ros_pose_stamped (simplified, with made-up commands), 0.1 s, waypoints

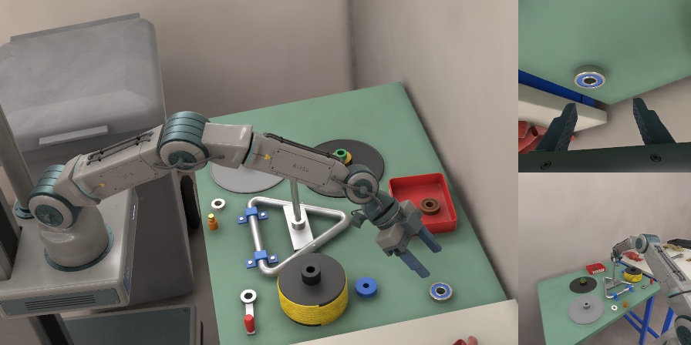R 838 -215 76, 58 -34 -74, 51 86 0, 63. Camera 591 -1305 1379, -5 73 -68, 99 -5 -12
pose: {position: {x: 0.8376, y: -0.2147, z: 0.0765}, orientation: {x: 0.246, y: 0.901, z: -0.092, w: 0.345}}
gripper: {position: 0.0627}

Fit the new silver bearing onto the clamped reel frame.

pose: {position: {x: 0.8342, y: -0.2346, z: 0.0521}, orientation: {x: 0.284, y: 0.890, z: -0.111, w: 0.340}}
